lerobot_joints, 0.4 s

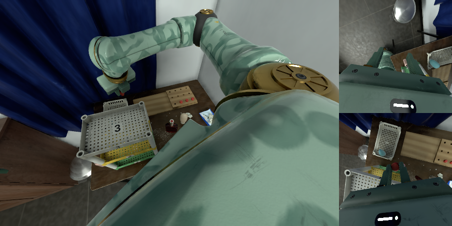R joints 91 43 -89 122 96 -105 116, 463 -162 359, 42 -3 -91, -6 -100 1, 21. L joints 61 50 -56 89 106 -113 -82, 512 329 278, 8 -4 -100, 48 -87 7, 63. Torso joints 430. Base. Head -47 57. Camera 86 -52 704, 37 -40 -84, -74 -68 0
{"right_j1.pos": 90.8, "right_j2.pos": 42.8, "right_j3.pos": -89.5, "right_j4.pos": 121.6, "right_j5.pos": 96.2, "right_j6.pos": -105.4, "right_j7.pos": 116.0, "right_grip.pos": 19, "left_j1.pos": 61.2, "left_j2.pos": 49.6, "left_j3.pos": -55.7, "left_j4.pos": 89.1, "left_j5.pos": 106.1, "left_j6.pos": -113.4, "left_j7.pos": -82.0, "left_grip.pos": 58, "t1.pos": 429.8, "forward.pos": 0.0, "left.pos": 0.0, "turn_left.pos": 0.0, "pan.pos": -47.4, "tilt.pos": 56.7}

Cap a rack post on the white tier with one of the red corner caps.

{"right_j1.pos": 91.2, "right_j2.pos": 24.9, "right_j3.pos": -87.3, "right_j4.pos": 109.8, "right_j5.pos": 97.0, "right_j6.pos": -102.8, "right_j7.pos": 105.4, "right_grip.pos": 0, "left_j1.pos": 61.2, "left_j2.pos": 49.7, "left_j3.pos": -55.7, "left_j4.pos": 89.1, "left_j5.pos": 106.1, "left_j6.pos": -113.4, "left_j7.pos": -82.0, "left_grip.pos": 58, "t1.pos": 429.7, "forward.pos": 0.1, "left.pos": 0.1, "turn_left.pos": 0.0, "pan.pos": -47.4, "tilt.pos": 56.7}
